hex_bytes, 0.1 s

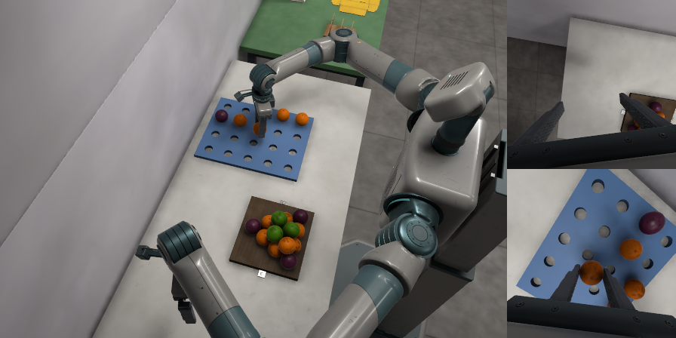R 51 1201 1053, 0 100 1, -19 -1 98, 52. L -126 1005 357, 0 100 0, -2 0 100, 128. Camera 2079, 2 81 58, 100 -2 0

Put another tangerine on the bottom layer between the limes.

8256D47CD7F37FB85D9BA800801800800800800000
